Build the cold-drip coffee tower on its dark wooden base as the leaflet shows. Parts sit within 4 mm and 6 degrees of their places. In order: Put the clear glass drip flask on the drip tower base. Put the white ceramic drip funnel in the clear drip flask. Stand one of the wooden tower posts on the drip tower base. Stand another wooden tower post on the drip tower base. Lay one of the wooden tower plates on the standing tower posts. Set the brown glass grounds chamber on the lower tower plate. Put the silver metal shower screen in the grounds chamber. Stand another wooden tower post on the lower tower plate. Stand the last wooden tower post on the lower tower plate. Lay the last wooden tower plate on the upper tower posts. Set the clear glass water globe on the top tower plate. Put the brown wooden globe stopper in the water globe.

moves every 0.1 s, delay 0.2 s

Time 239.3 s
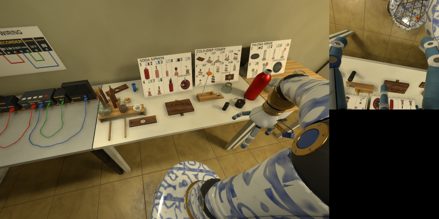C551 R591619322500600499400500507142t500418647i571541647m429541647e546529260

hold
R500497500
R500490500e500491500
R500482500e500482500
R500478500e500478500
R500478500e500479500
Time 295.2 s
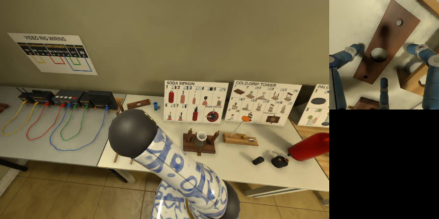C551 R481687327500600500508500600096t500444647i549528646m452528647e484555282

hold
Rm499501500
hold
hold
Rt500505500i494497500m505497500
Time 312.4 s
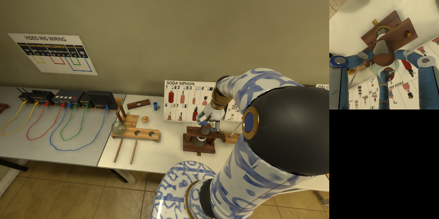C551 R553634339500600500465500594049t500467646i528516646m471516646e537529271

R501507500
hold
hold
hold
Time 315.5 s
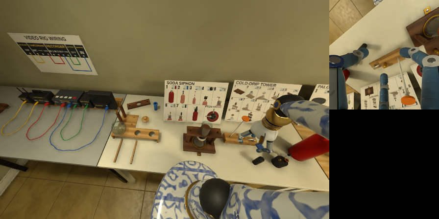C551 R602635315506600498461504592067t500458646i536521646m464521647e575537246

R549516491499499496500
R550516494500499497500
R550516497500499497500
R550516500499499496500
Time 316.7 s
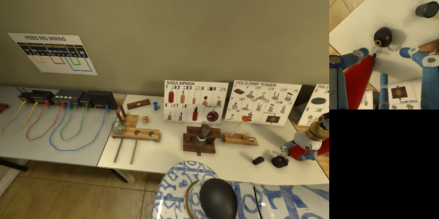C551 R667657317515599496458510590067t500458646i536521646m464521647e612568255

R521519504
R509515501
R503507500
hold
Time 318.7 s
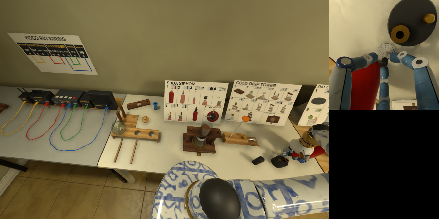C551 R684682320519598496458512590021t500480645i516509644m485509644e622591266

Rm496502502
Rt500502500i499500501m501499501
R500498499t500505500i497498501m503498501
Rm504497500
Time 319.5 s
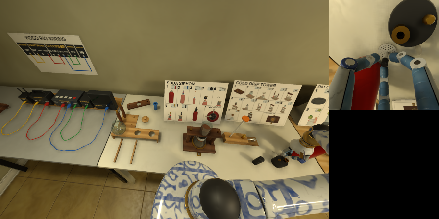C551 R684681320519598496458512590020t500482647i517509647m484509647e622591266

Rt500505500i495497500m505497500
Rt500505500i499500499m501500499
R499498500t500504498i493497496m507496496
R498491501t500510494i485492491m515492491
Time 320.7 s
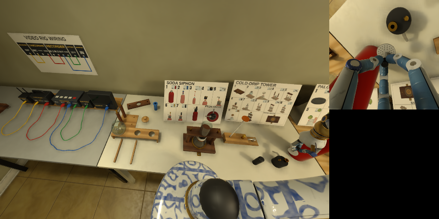C551 R678659321519598496458512590007t500490645i511506646m489505646e617578263

R449480500500498501500
R447483501500498501500
R447483502499498501500
R447483503499498501500
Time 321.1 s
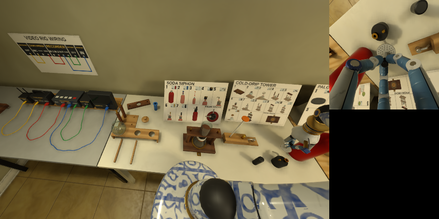C551 R658648320520598497455512589007t500490645i511506646m489505646e608562256

R447484504500498502500
R447483505500498502500e471475499
R447483506500498501500
R447483508500498501500i478489485m522490485
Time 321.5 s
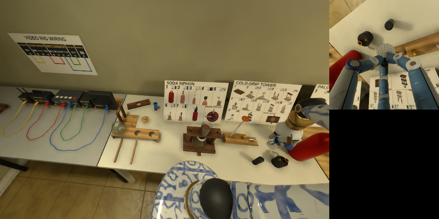C551 R635641321520598497452512587007t500490645i511506646m489505646e596550253

R448483510500498502500
R448483511500498502500
R449483512500498501500
R449483514500498501500
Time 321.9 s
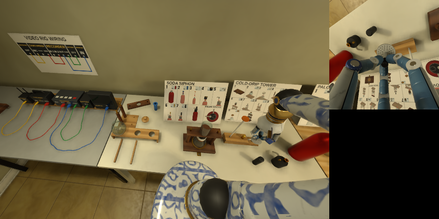C551 R611633324520598498450512586007t500490645i511506646m489505646e582540254

R449483517500498502500
R450483519500498502500
R451483520500498501500
R451483520500498501500
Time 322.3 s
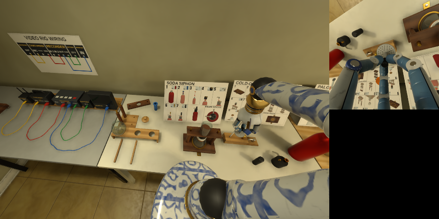C551 R589626330520598498447513584007t500490645i511506646m489505646e570534256

R450484521501498502500e485496514
R451484521501498502500e482497515
R455488519500498501500m523491486e474496516
R468500514500498501500
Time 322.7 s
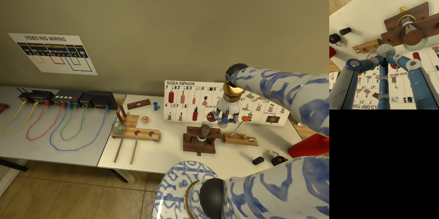C551 R567619338520598499445512582007t500490645i511506646m489505646e561531262

R483511508e481498511
R494509503
hold
R500500501
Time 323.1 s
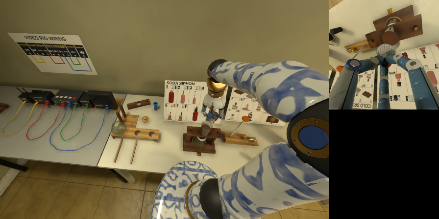C551 R556620343520598499443512581007t500490645i511506646m490506646e550529267

hold
hold
R498501493501500504500
R495503486502500507500
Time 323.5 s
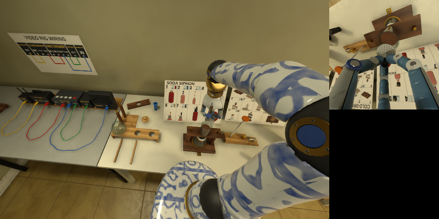C551 R555620343519598499443512581007t500490645i511506646m490506646e550529268

R497506488502500506500
R498508494
R498509498
R499510499
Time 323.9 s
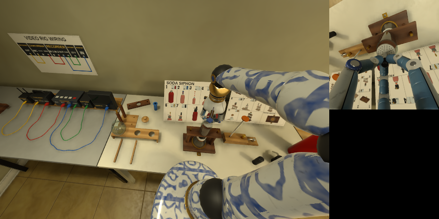C550 R554623339512599502442505581007t500490645i511506646m490506646e558530264

R500512500500500501500
R500514501
R500515500e490499508
R500513500
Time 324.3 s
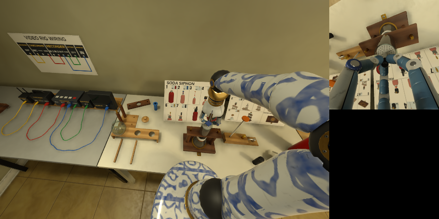C551 R554628339511599501442505581007t500490645i511506646m490506646e556530265

R500507500
hold
Rt500513493i477490486m523491486
hold
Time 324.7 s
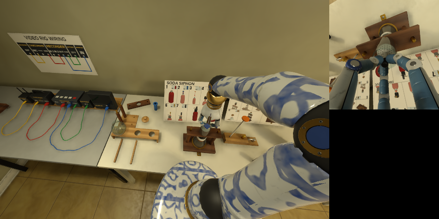C551 R553632339511599501442505581007t500490645i511506646m489506646e552530267

Rt500510495i482492490m518493490
Rt500503498i494497497m506498497
R501500500t500499500i501500500m499500500
Rt500499500m499501500
R500499500t500499500i501501500m499501500
Rt500498500i501501500m499501500
R500497500t500494500i504503500m495503500
R500488500t500488501i510506500m490506500
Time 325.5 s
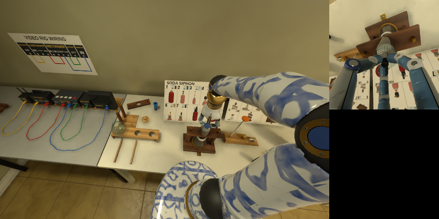C551 R554632339511599501442505581012t500487646i514507647m487507647e552530267

R500480500t500486501i511506500m489507500
R501478499
R501480500
R500488500t500498500
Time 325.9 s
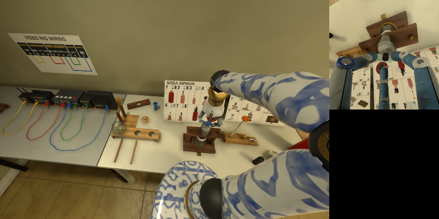C551 R554626339511599501442505581035t500474647i523513647m478513647e556530265

hold
hold
hold
hold
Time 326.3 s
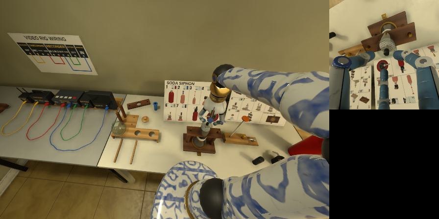C551 R554622339511599501442505581041t500471647i525514647m475514647e559531262

hold
R500501500
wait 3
B500502500
B500508500
B500515500
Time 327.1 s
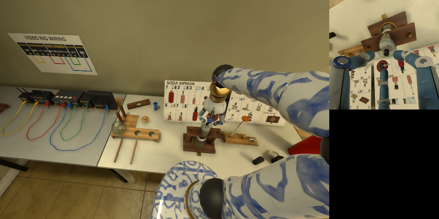C551 R554622339511599501442505581041t500471647i525514647m475515647e559531263

B500523500
B500531500
B500537500
B500542500
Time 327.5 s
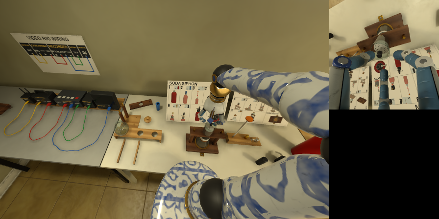C551 R553622339511599501442505581041t500471647i525514647m475515647e558531263

B501546500
B501549499
B500549499
B500548500
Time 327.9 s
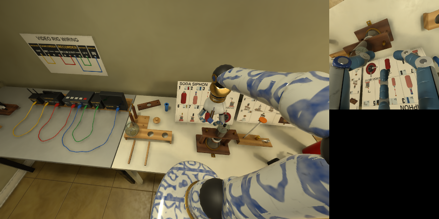C550 R554622339511599501442505581041t500471647i525514647m475515647e558531263

B500547500
B500544500
B500538500
B500532500
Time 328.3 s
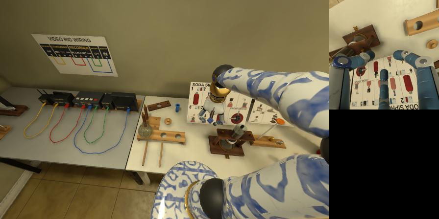C551 R554622339511599501442505581041t500471647i525514647m475515647e559531263

B500526500
B500518500
B500510500
hold
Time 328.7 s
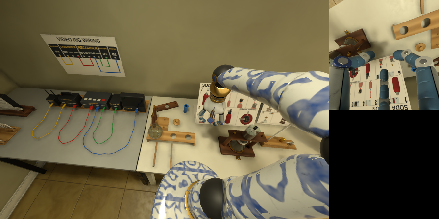C551 R554622339511599501442505581041t500471647i525514647m475515647e559530263

hold
hold
hold
R494491502500498500500
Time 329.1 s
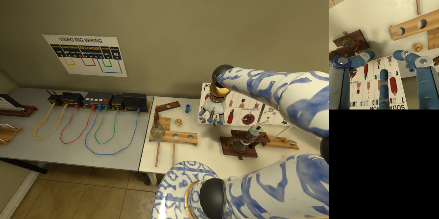C551 R554622339511599501442505581041t500471647i525514647m475515647e559531263

R487485506500495501500
R474494512500490501500
R462508517499486501500
R456512520499484502500e422496519
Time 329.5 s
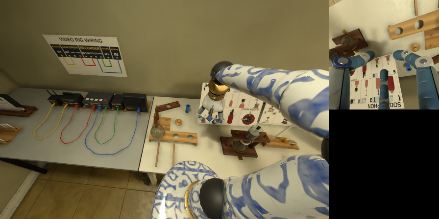C551 R551618340510599502439505579042t500471647i525514647m475515647e559531263

R455512521500484502500
R456514521500484502500
R457515521500483503500
R457514521500483503500
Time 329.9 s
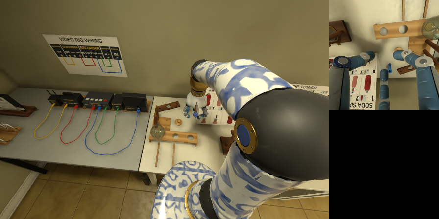C551 R533623347508600502423505563042t500471647i525514647m475515647e529530271

R456514520500483503500
R456514520500483503500e473515519
R456513521499484502500
R455514521499484502500
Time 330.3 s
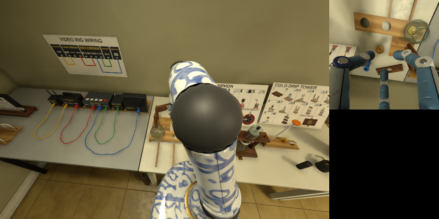C551 R513629356505600502409503542042t500471647i525514647m475515647e513536279

R456515520499484503500
R459516519499484503500
R463517517500486502500
R476519511500491501500e486516513
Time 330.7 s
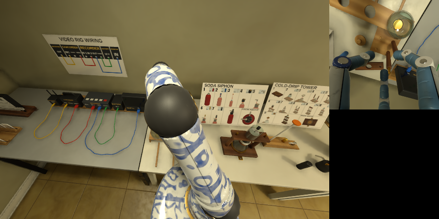C551 R493636364502600500402502518042t500471647i525514647m475515647e501544288

R490518505500496501500e491510507
R497511501e497504503
hold
hold
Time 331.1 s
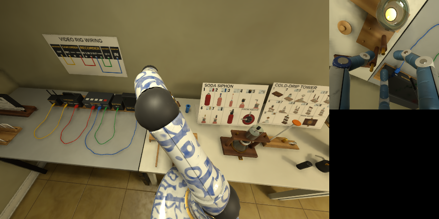C551 R482644369501600499400501504042t500471647i525514647m475515647e495551295

hold
R503507500
R505516499501500501500
R504519500
